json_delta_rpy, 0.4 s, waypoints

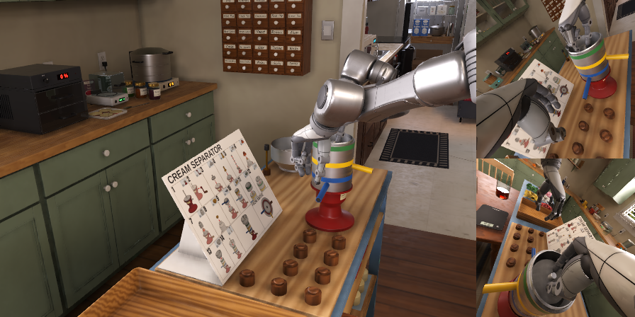R 537 63 275, 0 0 -100, 50 86 0, 13, tips 15 30 135, 17 72 136, 7 47 80, -11 43 71. L 528 311 269, 0 1 -100, -76 64 0, 39, tips 14 -23 134, 26 -79 136, 7 -79 135, -11 -43 71. Base. Camera 267 1254 679, 41 -84 -35, -90 -43 -2

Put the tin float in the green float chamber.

{"right": {"grip": 0.03, "thumb": {"thumb_x": 1.3, "thumb_y": 7.6, "thumb_z": 0.0}, "index": {"index_x": 0.1, "index_y": -7.1, "index_z": 0.1}, "middle": {"middle_x": -0.1, "middle_y": -0.1, "middle_z": 0.1}, "ring": {"ring_x": 0.0, "ring_y": 0.0, "ring_z": 0.1}}, "left": {"position": {"x": 0.0, "y": -0.1, "z": 0.0}, "thumb": {"thumb_x": 0.3, "thumb_y": 0.2, "thumb_z": 0.0}, "index": {"index_x": 0.0, "index_y": 0.7, "index_z": -0.8}, "middle": {"middle_x": 0.0, "middle_y": -0.1, "middle_z": 0.0}, "ring": {"ring_x": 0.0, "ring_y": 0.0, "ring_z": -0.4}}, "base": {"forward": 0.1, "left": 0.1, "turn_left": 0.0}}
